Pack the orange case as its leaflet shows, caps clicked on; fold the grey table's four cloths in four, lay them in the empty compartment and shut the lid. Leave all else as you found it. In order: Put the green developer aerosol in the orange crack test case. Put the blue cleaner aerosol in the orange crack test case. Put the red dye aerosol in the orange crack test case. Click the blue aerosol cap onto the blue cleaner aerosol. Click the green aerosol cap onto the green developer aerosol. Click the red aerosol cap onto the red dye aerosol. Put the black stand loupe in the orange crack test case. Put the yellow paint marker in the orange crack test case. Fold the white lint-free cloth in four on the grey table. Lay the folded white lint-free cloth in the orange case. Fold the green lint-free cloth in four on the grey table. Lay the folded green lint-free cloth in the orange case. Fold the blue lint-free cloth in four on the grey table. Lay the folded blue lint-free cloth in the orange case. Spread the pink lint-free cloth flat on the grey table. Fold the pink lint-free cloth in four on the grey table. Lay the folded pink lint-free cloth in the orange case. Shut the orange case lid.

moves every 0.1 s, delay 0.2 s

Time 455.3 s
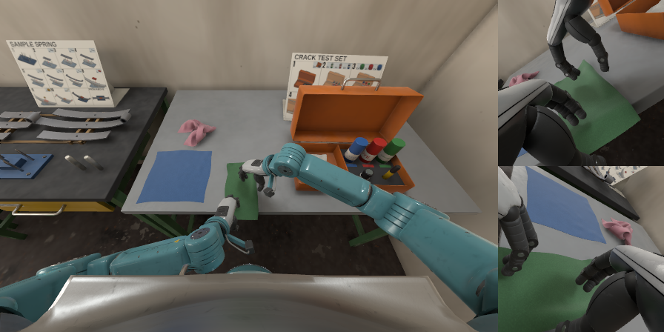C554 R501631325497600495425501566056t515511625i521582625m504582625e585588279 L487636297520597514503513401056t515489624i521418625m504417625e408602250 E500554

R507499478500518504500 L487502496508506495500
R506500477500518504500 L488502497509506495500
R506500477500518504500 L490502497509506495500
R507499477500518504500 L492503498509506495500
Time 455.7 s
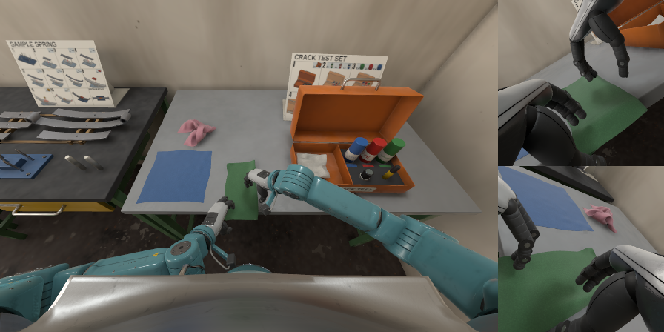C554 R504631315489599497445496584056t515511625i521582625m504582625e588594268 L482636295528593524496526403056t515489624i521418625m504417625e397597245 E500554

R507499478500518504500e500511474 L493504498509505496500e487490494
R506501479500518504500e498511474 L495504498510503498500
R504503480501518504500e495511472 L497504499511501499500
R501505482505513504500 L499505500511500500500
